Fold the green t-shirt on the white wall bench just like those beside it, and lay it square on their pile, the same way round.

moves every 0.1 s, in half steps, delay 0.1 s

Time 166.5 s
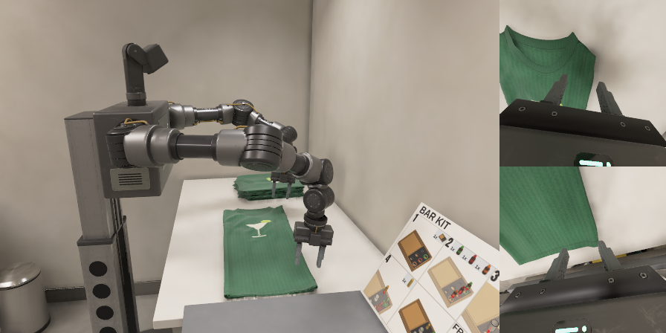C516 R543644491489599499599511495055e507545461 L534644634488599500599512495055e491548654

hold
hold
L502502499498500501500
hold
hold
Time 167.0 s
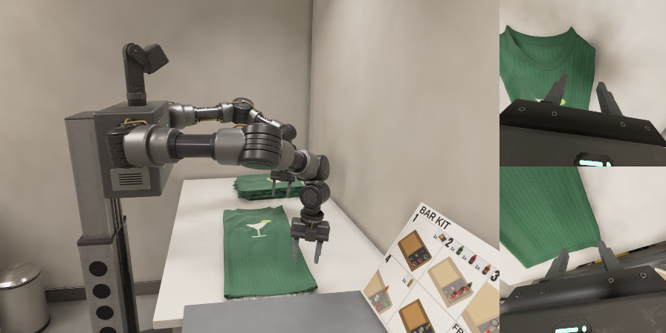C516 R542642492490599500599510491055e507544459 L534642632489599499599511491055e491546655

hold
hold
hold
R497500503500502500500 L499500498500502500500
R492498509499506498500 L498498492499506498500
R489498512499508498500 L498498486499510498500
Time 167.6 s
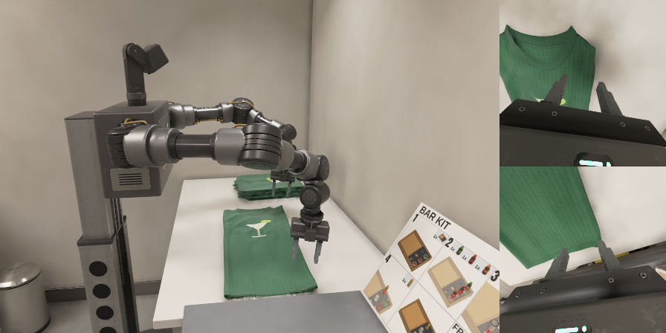C516 R541643493490599500599510490055e506544459 L534642632489599499599511490055e491546655

R486496517499512498500 L499496482499512498500
R480496525499516498500 L499498475499516498500
R475498530499520496500 L499498469499520496500
R471498536499524496500 L500496463498524494500
R466496541498528494500 L498496457498528494500
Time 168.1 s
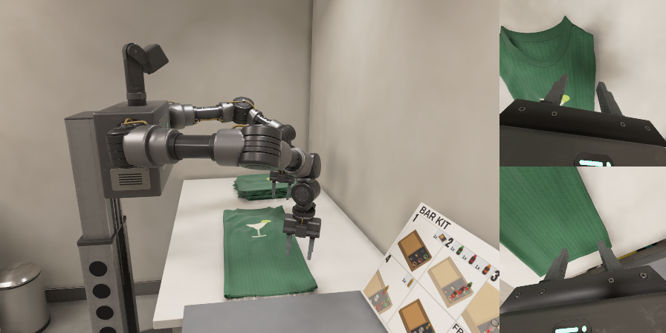C516 R536642500493600500596507473055e506544458 L534642624492600500596507473055e492545652

R460496547498534494500 L498496451500532494500
R455498553498536494500 L497498447500536494500
R454498557498538494500 L498498444498538492500e508488471
R454500555498538494500 L498500442498538492500e509488472
R452500558498538494500 L498500442498538494500e509490468
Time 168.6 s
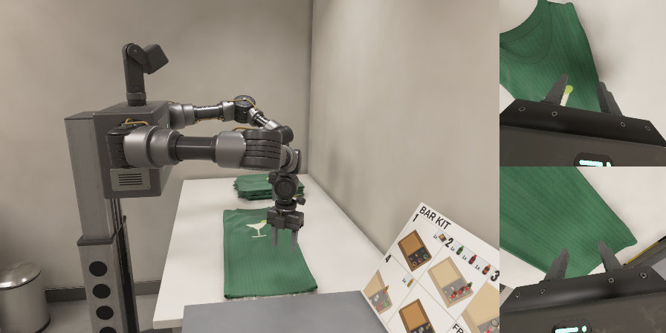C516 R526641512498600500585502447055e507546460 L534641612498600501585502447055e493543647

R450500558501536496500 L498500442499536496500
R446502559499536498500e512498549 L498502442500536500500
R445504562500538500500e513490559 L499502438500536500500
R444506564500536500500e512498563 L497504438498536501500
R440506567501536502500e510512564 L497506438498536501500
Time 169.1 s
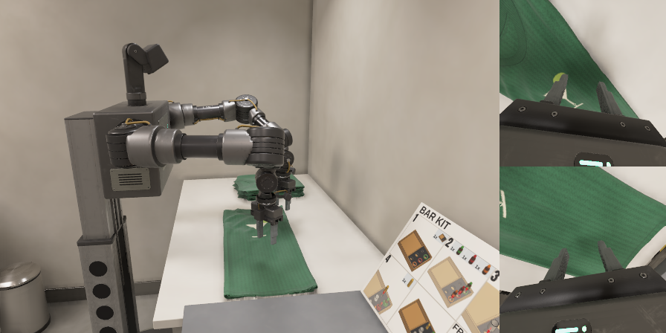C516 R511642529501600500561500420055e510547474 L533642595500600500561500420055e497541634

R440508567501536502500 L497510438500536500500
R443508562500536500500e505494576 L497510440500536500500
R444512558500536500500 L498510442500536500500
R448510559500536500500 L498510444499536498500
R451514554500538500500 L498514449499536498500
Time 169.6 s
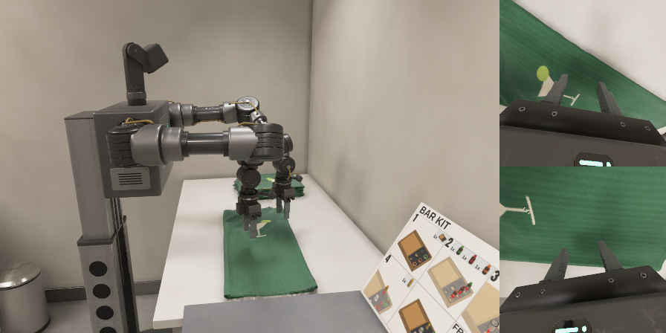C516 R496645545500600500532500405055e511549493 L532644580500600500532500405055e498543620

R460514547500536500500 L499516452500536500500
R466516539500530500500 L500516456500530500500
R472518533500522500500e494508543 L503516460500520500500
R475524530e493506542 L502522464500510500500
R477528528 L501530466e499540467
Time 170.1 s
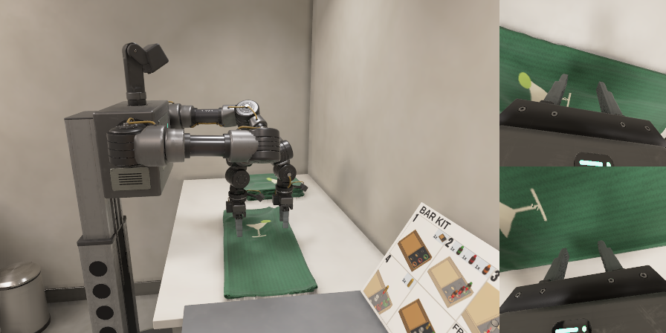C516 R488649554500600500510500400055e510553504 L533648570500600500510500401055e498545611

R480532523 L500534471
R485536519 L502536477
R491536511 L501534483e493538483
R495530506 L500530492e496538493
R499524502 L499526498
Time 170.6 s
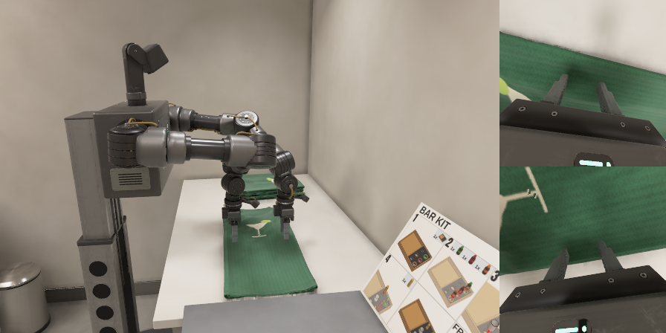C516 R484658559500600500509500400055e507560511 L533658564500600500510500400055e497557603

R499522502 L500522500
R500520500 L500518500
R499516498 L500514500
R499512498 L500512500
R500508500502500499507 L500508500500500500507
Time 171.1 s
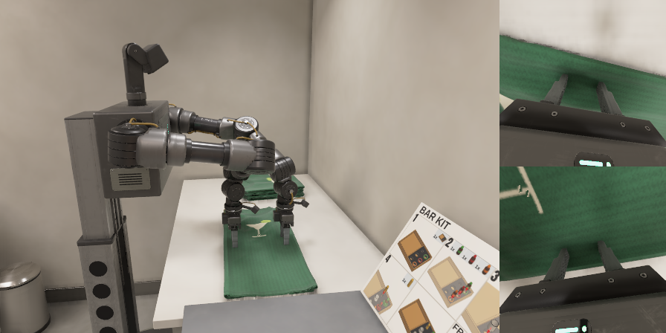C516 R484662559500600500510500400055e507564512 L533662564500600500510500400055e496560602

R501506502 L500506500
R500504500 L500506500
R500504500
hold
hold
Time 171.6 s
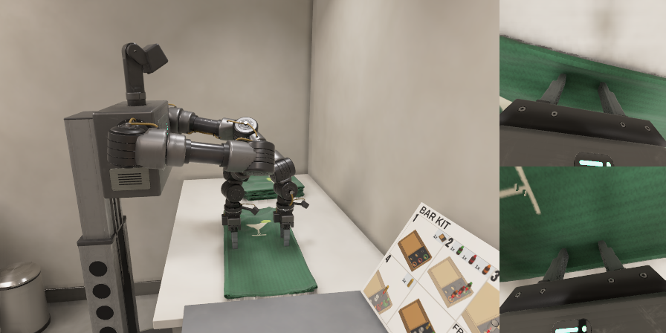C516 R484663559501600501510501400061e507565511 L533663564500600500510500400062e496561601

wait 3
R502504499498500501494 L500504500500500500495
hold
L500504500500502500495
hold
R502504499500502500495 L499504502500500500494
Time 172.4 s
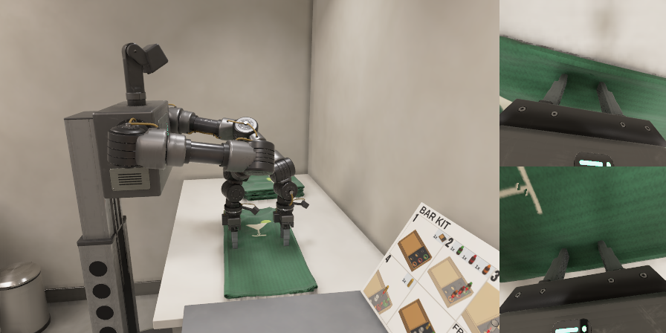C516 R484663559500600500510500400056e507565512 L533663563500600500509500400057e496561602

hold
R500504500500500500500
L500504500
R500504500500500500495 L500504500501500502495
hold
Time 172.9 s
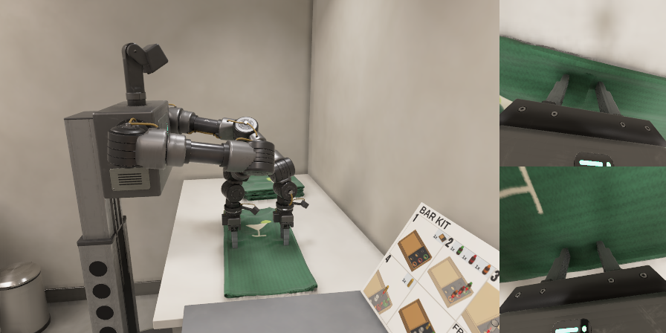C516 R484663559500600500509500400046e507565512 L533663564500600500509500400046e496561602

hold
hold
R502504499500500500495 L500504500500500500495
hold
hold
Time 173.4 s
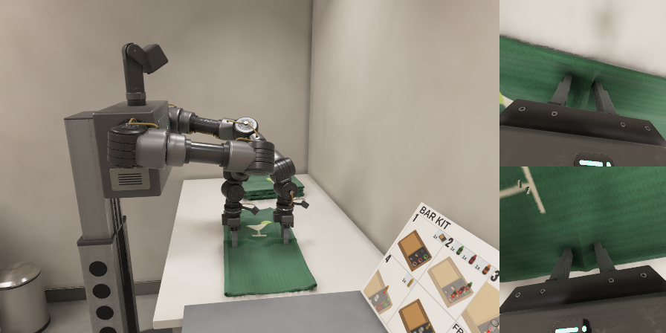C516 R484663559500600500509500400041e507565512 L533663563500600500509500400041e496561602

hold
R500504500500500500495 L500504500500500500495
hold
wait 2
R501504498500500500494 L499504502500500500495
hold
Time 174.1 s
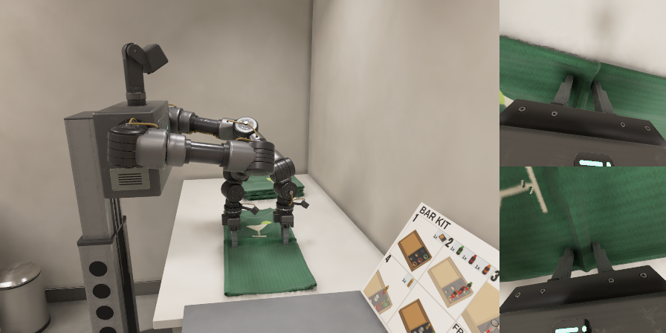C516 R484663559501600500509500400031e507565511 L533663563500600500509500400032e496561602

hold
R500504500 L500504500
R500504500500500500496 L500504500501500502494
hold
hold
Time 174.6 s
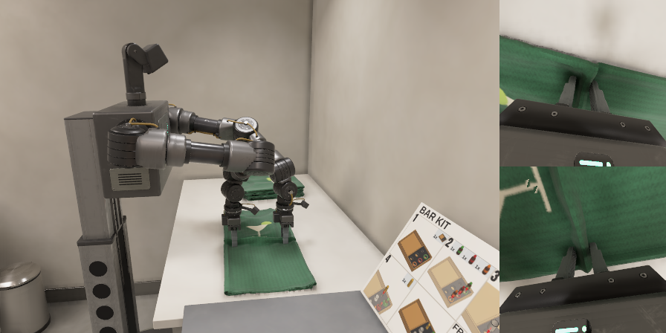C516 R484663559501600501509500400027e507565511 L533663563500600500509500400026e496561601

hold
R502504499499500502494 L501504502500500500495
hold
hold
hold
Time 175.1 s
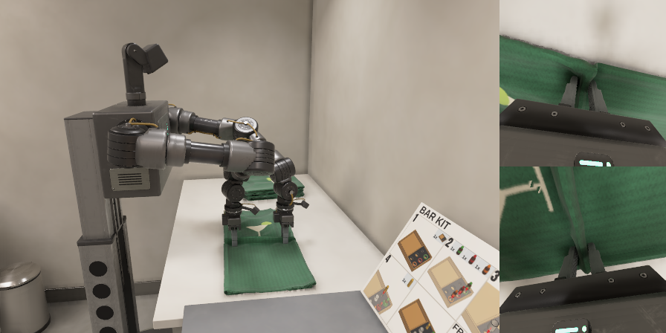C516 R484663559500600500510500400021e507565511 L533663563500600500509500400021e496561602

R500504500500500500495 L499504502500500500495
hold
hold
hold
R502504499500500500496 L501504502500500500495
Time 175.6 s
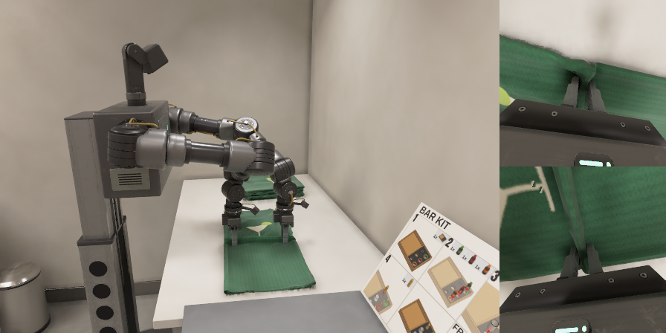C516 R484663559500600500510500400017e507565511 L533663563500600500509500400017e496561602

hold
hold
hold
R500504500500502500493 L500506500501500502494
R500504500500502500493 L500506500501500502494
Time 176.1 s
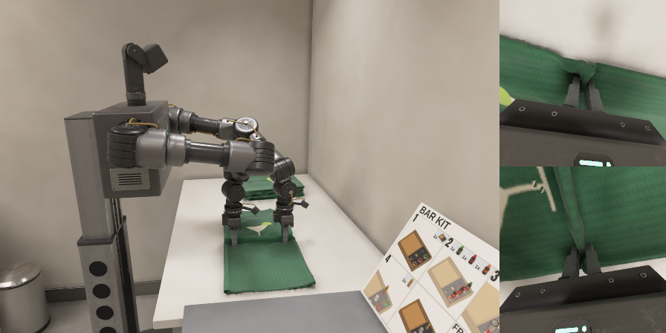C516 R484663559500600500509500400007e507565511 L533663563500600500509500400007e496561602

R500504500500500500500
hold
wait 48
R502500499 L499500502
R502494499 L499494502
R500484500 L501486502
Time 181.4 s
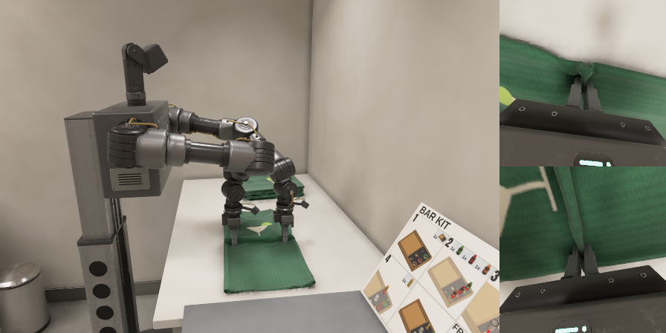C516 R484663559500600500509500400007e507564511 L533662564500600500509500400007e496561602

R500474500 L500474500
R498464501 L500464500
R500456500 L500456500
R500446500 L500446500
R500440500 L500438500
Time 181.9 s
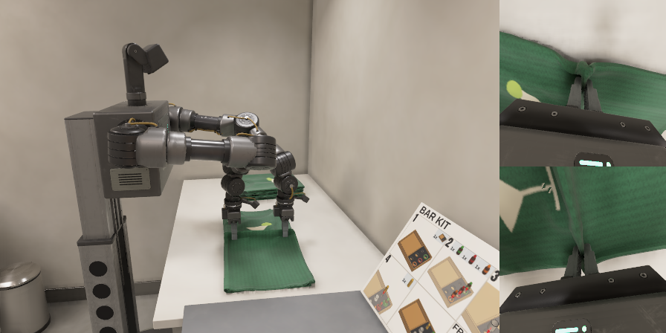C516 R484654559500600500509500400007e508557510 L533654564500600500509500400007e498554605

R500434500e503438503 L499434498
R498432501e500416506 L498432501
R498432501e497416505 L498430501
R498432499e498434494 L499430502
R500430500e495440491 L500430500
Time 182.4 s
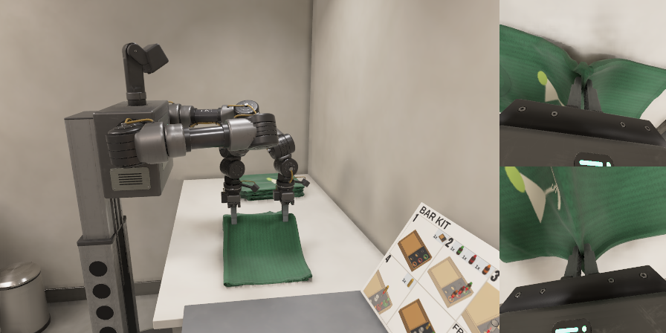C516 R484637559500600500509500400007e508539511 L533637564500600500509500400007e498540608

R499432498e493446492 L499434498
R500430500 L499432498
R500430500e486428494 L500428500
R500430500e479418494 L500430500
R499430498e480428489 L500430500
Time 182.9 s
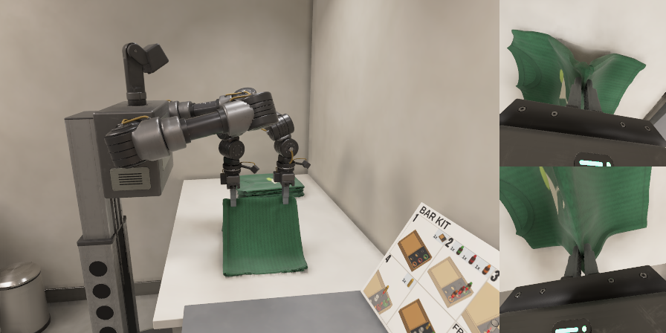C516 R484619559500600500509500400007e505522508 L533619563500600500509500400007e496529609

R500430500e483440486 L500430500e484438494
R500432500 L500430500e481434493
R499432498 L500432500502500499500
R499430498 L498432501
R500430500 L500430500e477446492
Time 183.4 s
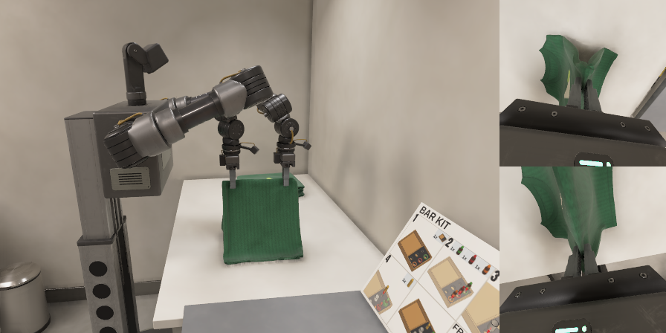C516 R484601559500600500509500400007e501507504 L533601564500600500509500400007e492515608

R499430502 L500430500e474444489
R498432501 L498430501e474450489
R500430500 L498430501
R500432500e469448486 L500432500
R498436501e457438488 L502434499
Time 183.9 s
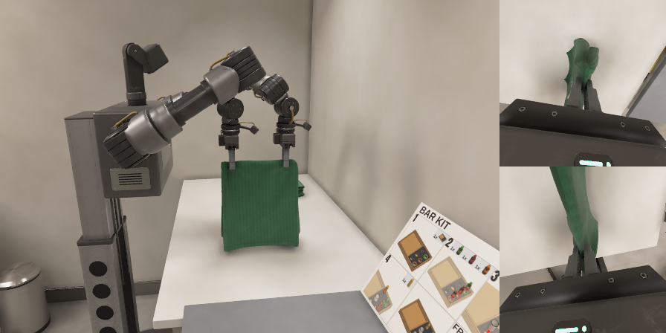C516 R484585559500600500509500400007e496498500 L533585564500600500509500400007e487504606

R498444501e461446488 L500442500e472460483
R498450501 L498450499e474464483
R500460500 L498460501e482474487
R499470498 L500470500e487486491
R502478499 L502480499
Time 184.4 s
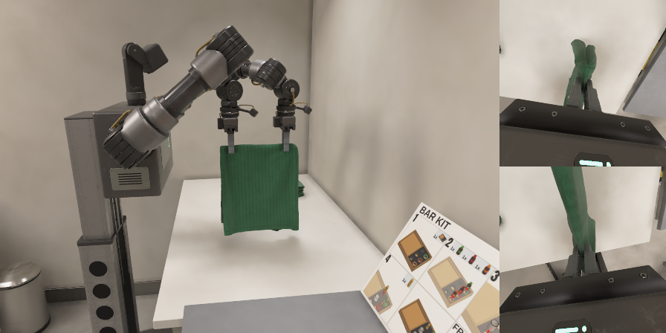C516 R483570559500600500509500400007e487486497 L532570564500600500509500400007e480495601

R500484500 L502486499
L500492500
hold
R500500500
hold
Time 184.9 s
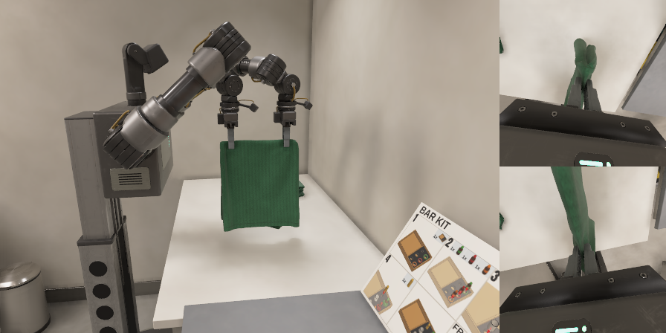C516 R483567559500600500509500400007e486484497 L533567563500600500509500400007e479494600

hold
hold
hold
hold
hold
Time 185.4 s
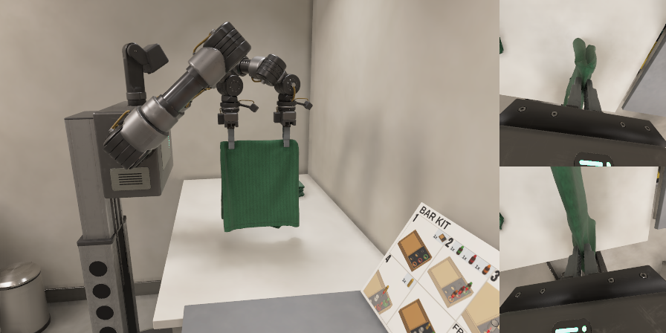C516 R484567559500600500509500400007e486485497 L533567563500600500509500400007e479494600

hold
hold
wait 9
L499500502
R498498501499498498500 L497498505500498500500
R496498501499496498500 L496498509500496500500
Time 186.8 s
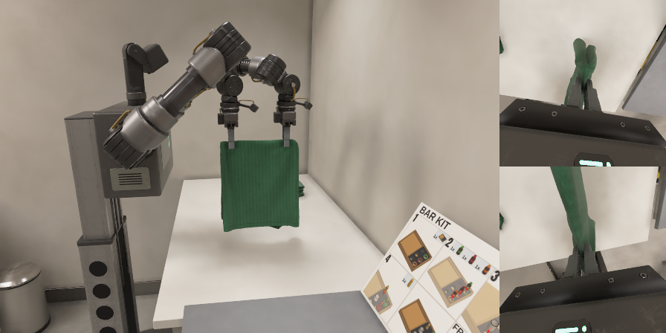C516 R484567559500600500510500400007e486484497 L533567564500600500510500400007e480494601

R494498502500494500500 L493498512500494500500
R494498502500492500500 L492498517500490500500
R494498502500490500500 L491496519500490500500
R492498502500488500500 L490498522500488500500e496486528
R492496502501486502500 L487496527500486500500e490480530
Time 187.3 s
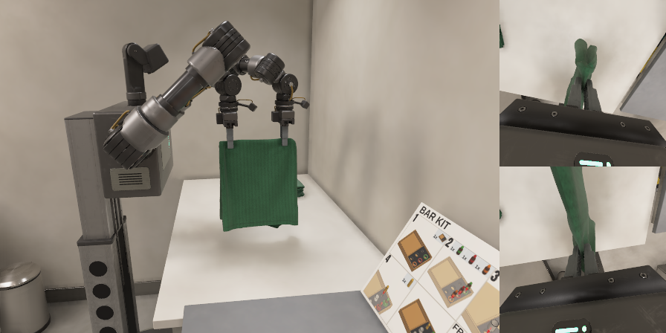C516 R482567559500600500517500402007e485484497 L531567568500600500517500402007e479492607

R490496501500482500500 L484496532502482499500
R490496501502482499500 L483496534502482499500
R490496503502480501500 L481494535502480501500
R491496505502480501500 L480494537502480501500
R493496504502478501500 L480496537502478501500e490486536
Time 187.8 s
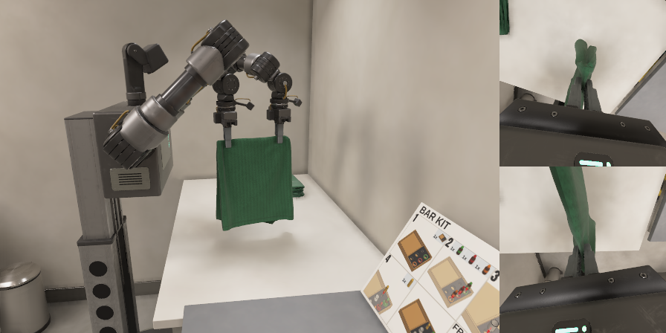C516 R480566560499600502533502406007e485483497 L526566577500600502534502406007e478489616

R491496505502478501500 L480496537502478501500e484482532
R491496505502478501500 L478496538503480503500e485484527
R493496504504480501500 L475494536505480503500
R495494504505480503500 L475494536505480503500
R495496504505480503500 L477496534505478503500e487488527
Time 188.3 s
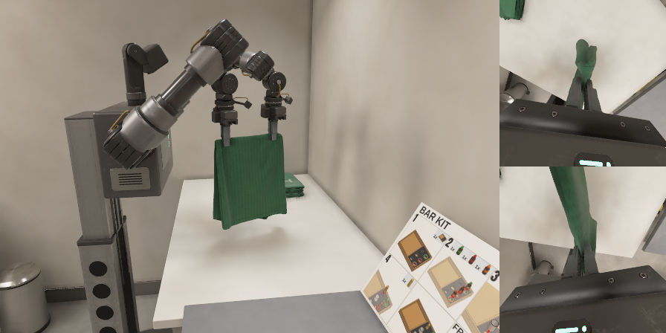C516 R478565561498600505551505414007e485483495 L521565587497600505550505414007e474485624

R495496506505478503500 L477496534505478503500e483482520
R495496506505478503500 L475496536505478503500e483484520
R495494506506480505500 L475494534506480505500
R495494506506480505500 L473494535506480505500
R498496507506478505500 L474496533506480505500
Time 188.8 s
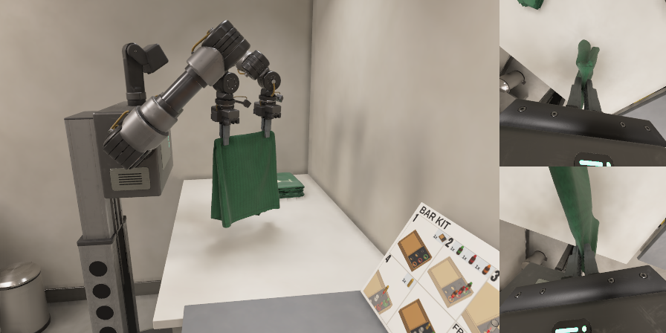C516 R477564563493599508565511425007e486484493 L514564595493599508566511425007e470482630

R498496507506478505500 L474496533506480505500e486488517
R498496509506478507500 L472496533506478507500e480482510
R498496507506478507500 L470494534506478507500e482486511
R498496507506480507500 L470494532507480508500e488494516
R500496508504480507500 L472496531505480509500e492496517
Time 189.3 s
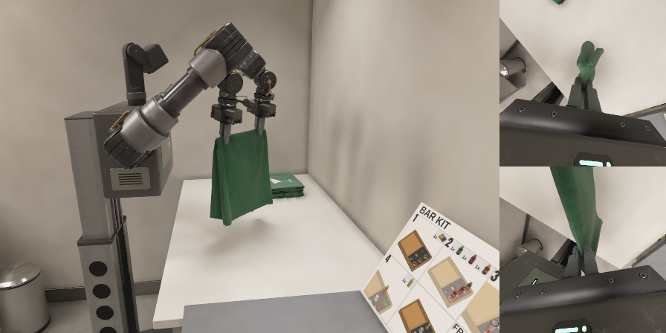C516 R477563565486598512578518440007e488486492 L507563604486598511577518439007e467480635

R501496510505478509500 L472496531505478509500e490496515
R501496512507478508500 L472496531507478508500e486490510
R500496513507480508500 L469496530507478508500e483486505
R499494511505480509500 L469494528507480508500
R499496511505478511500 L469494528505480511500
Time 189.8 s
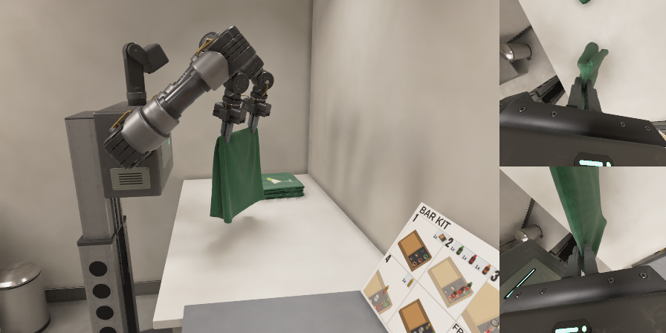C516 R477562567476596512586527456007e489488493 L499562612477596512586526456007e463477638

R502496514505478511500 L469496528505480511500
R504496513505480511500 L470498527505480511500
R504496513505480511500 L472496525503480512500e490494507
R501496512503482512500 L473496522503482512500e487490500
R499496511503484510500 L474496518503484512500e489492499
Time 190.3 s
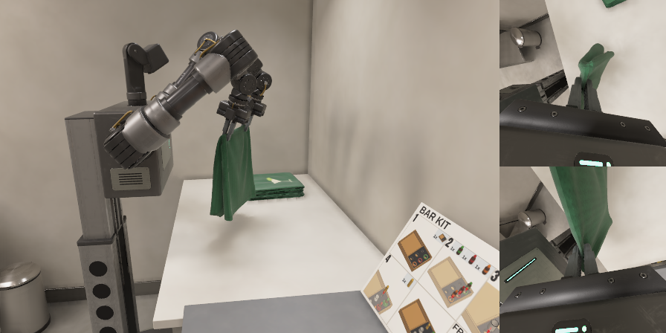C516 R478561571465593511589537473007e490490497 L492561619465593511589536472007e461476641

R498496509502486508500 L477496515503486510500
R502498508502488508500 L481496514502488508500
R502498508502492506500 L486498510502490506500
R502498506501494504500 L490498509502492506500
R499498504501494504500 L492498507
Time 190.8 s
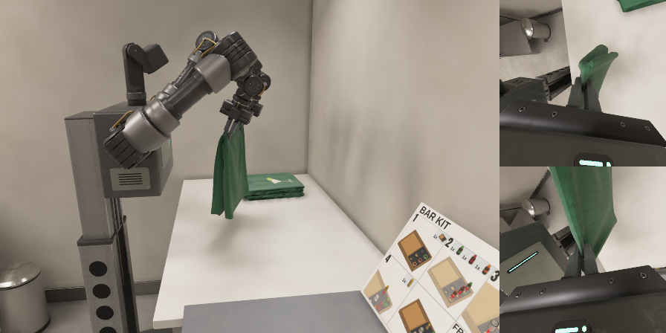C516 R478561573458591509589542482007e490490501 L488560622458590508589543482007e460476643

L493498504501496504500
R500500500501498502500
hold
hold
hold
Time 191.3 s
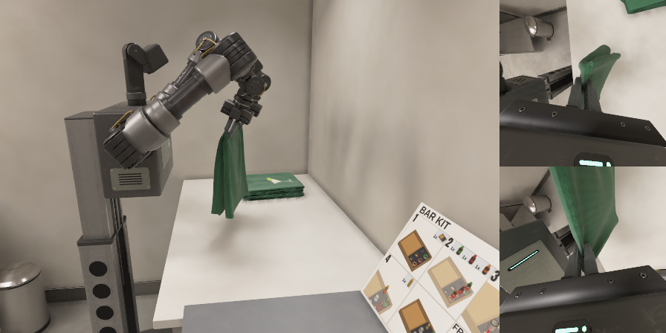C516 R478561573457590508588544483007e490490502 L487560622457590508588544484007e460476643

hold
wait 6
B499500497
B497500490
R498498499 B495500482
B493500473
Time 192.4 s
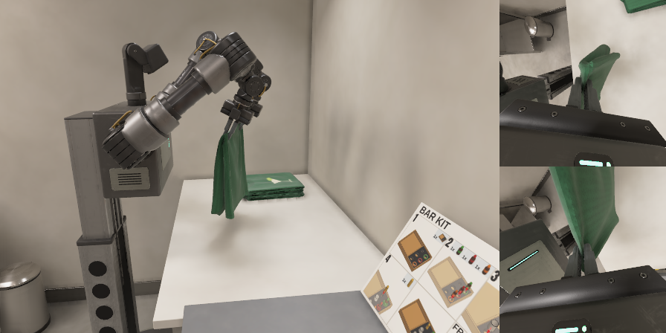C516 R478561572457590509588544482007e487490499 L488560621457590509588544482007e461476641

L498498494 B490500465
B487501456
R499498496 B486501450
B484501443
B482501438
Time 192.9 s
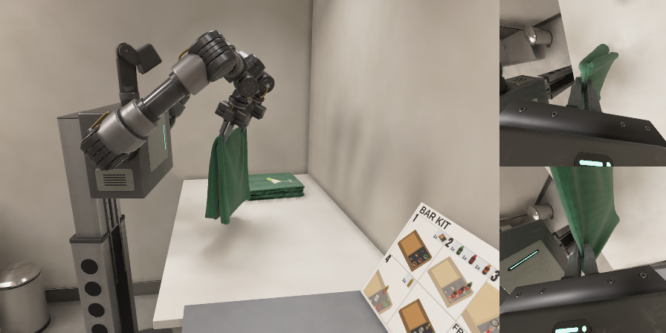C516 R473560558459590516584544468007e470490483 L491560604459590515584544468007e469476627

B481501432
L498498499 B480501428
R498500499 B478502424
L499500498500502500500 B477502421
B477502419
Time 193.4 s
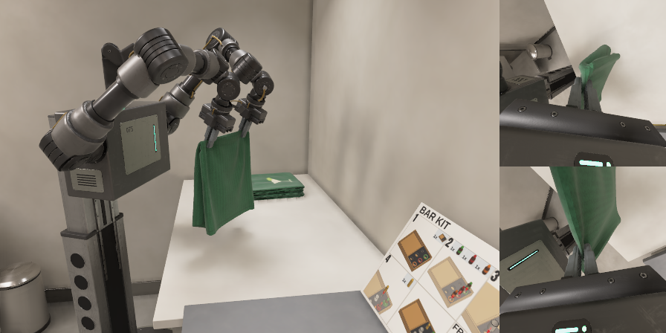C516 R461561536465590526572544447007e437490464 L491560576464590526572544447007e476476603

B477502420
L499498502 B477502419
B477502421
B477502421
B479502425
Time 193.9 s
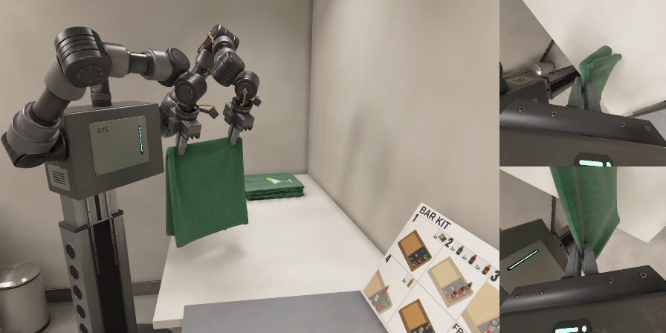C516 R440561516475590536553544427007e396490456 L481560545474590536552544427007e475476576

B480502428
B481502434
B482501438
B485501446
B486501452
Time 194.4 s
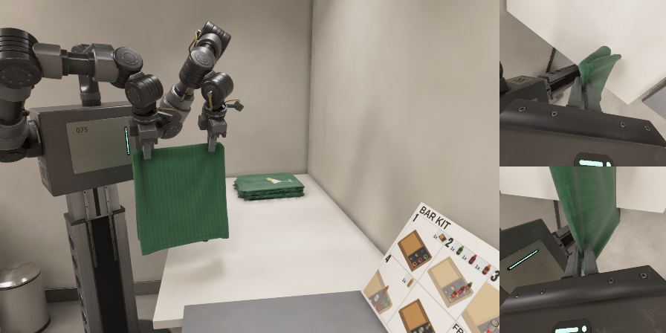C516 R419561505485590541533544416007e362490458 L466560523484590541532544416007e468476555

R502500501 L502500501 B488501459
B491501466
B494501474
B495501483
R504500501 L502502501 B497501492
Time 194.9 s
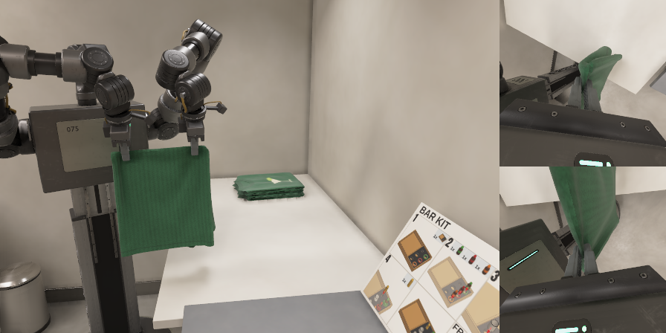C516 R408561502490590543521544413007e347490462 L456560514490590543520544413007e464476546

B499501500
L503500503 B499501507
B498501514
B496501522
B494500529
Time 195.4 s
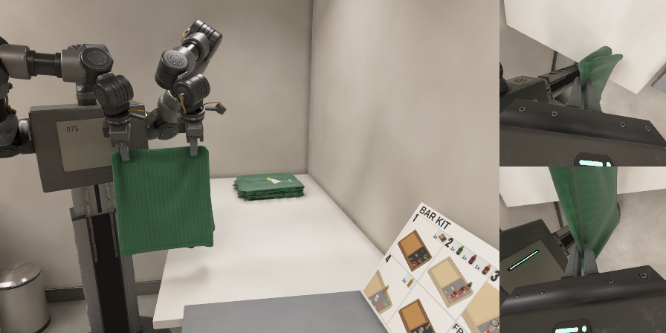C516 R409561504489590543522544413007e349490463 L457560516489590543522544413007e464476549

L499498504 B492500536
B491500543
L501500504500498500500 B490500549
L501500502 B490500555
B488500561
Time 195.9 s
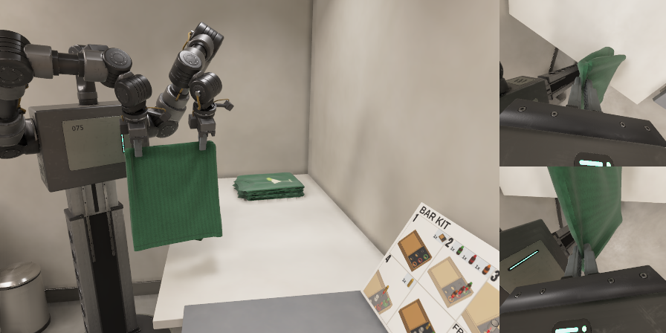C516 R416561518483590540536544417007e365490468 L462560538482590541536544418007e464476574

R501498502 B487500566
B486500570
B485499576
L499498502 B484499580
R499500502 L499498504499500498500 B483499582
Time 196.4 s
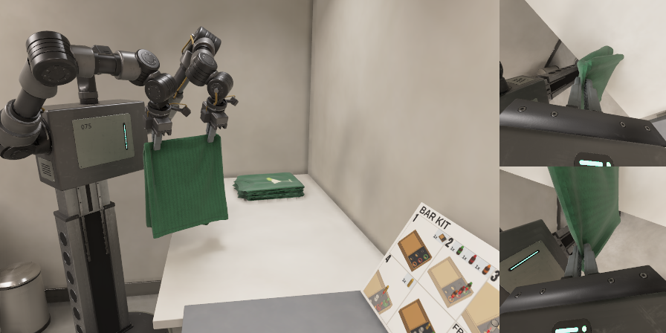C516 R423560541473590535555544429007e387490481 L462560571473590535555544429007e455476608

B482499586
B483499587
B483499588
R499500498500498500500 B482499590
B482499590
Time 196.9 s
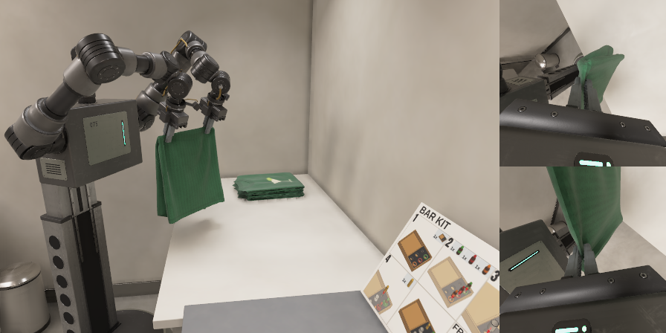C516 R424561568465590526572544446007e404490498 L453560609465590526573544447007e438476639

R498498501 B482499589
B482499589
B483499586
B483499584
R499500496 B483499582
